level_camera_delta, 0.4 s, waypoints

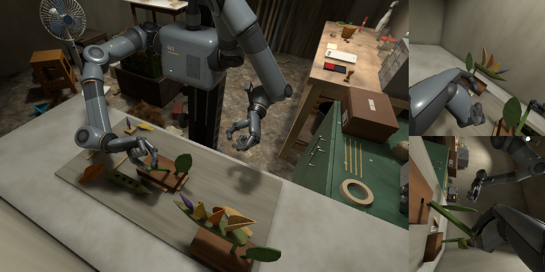R -147 513 373, 61 33 -72, 77 -46 44, 6, tips 17 37 123, 25 59 125, 6 59 124, -13 42 57. L 106 488 452, -80 52 -31, -38 -2 93, 14, tips 17 -25 108, 26 -67 109, 6 -44 75, -13 -40 66. Base. Camera 691, 3 71 70, 100 -4 0

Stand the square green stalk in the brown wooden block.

R516482540456466506494t501515495i499490497m500493497r500501499 L500500500500500500501t500500500i500500500m500500500r500500500 B500500500
